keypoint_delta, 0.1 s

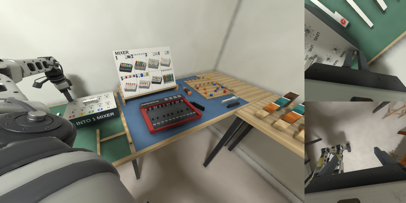R 475 210 -154, 0 100 0, 77 0 -64, 110. L -500 359 499, 0 100 0, -78 0 63, 17. Base. Head 40 37. Camera 458, 0 60 80, 100 0 0

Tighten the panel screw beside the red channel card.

R500500500 L500501500491499483507500516 B500500500
